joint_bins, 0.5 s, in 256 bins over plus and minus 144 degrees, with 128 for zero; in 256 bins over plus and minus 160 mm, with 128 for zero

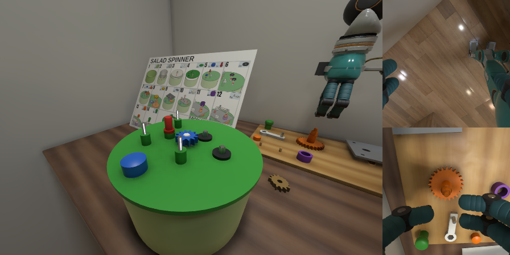R joints 93 93 -94 97 104 -74 -108, 433 -450 103, -1 1 -100, -63 78 1, 25, tips 0 -21 130, 12 20 130, -12 21 131. L joints 90 128 -56 127 -56 101 -63, 233 419 302, 1 0 -100, -1 -100 0, 112, tips 0 65 146, 12 -64 147, -12 -64 147. Torso joints 478. Base. Head -14 24. Camera 198 -23 216, 89 -22 -41, -24 -97 0

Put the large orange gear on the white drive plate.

127 127 128 128 127 129 128 50 128 128 128 128 128 128 128 128 128 128 128 128 128 128 128 128 227 128 128 128 128 128 128 128 128 128 128 128 128 128 128 128
